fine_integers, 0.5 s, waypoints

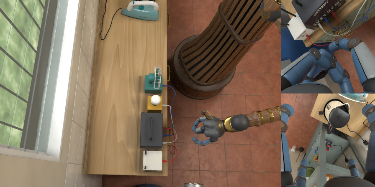R 333 -509 447, 5 0 -100, 75 -66 4, 195, tips 0 -110 179, 109 0 179, 0 109 179, -109 0 179. L 595 599 208, 54 -19 -82, -33 -94 0, 29, tips 0 16 170, -26 0 111, 0 -33 179, 17 0 143. Base. Camera 961 670 1560, -13 -28 -95, -92 39 1
33342,-50852,44665,28439,12847,782,19540,0,-10958,17893,10938,2,17899,0,10938,17899,-10938,2,17899,59462,59872,20823,28588,-4887,9072,2883,0,1564,16982,-2591,-26,11092,0,-3280,17936,1673,-13,14251,0,0,0

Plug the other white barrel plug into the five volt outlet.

done
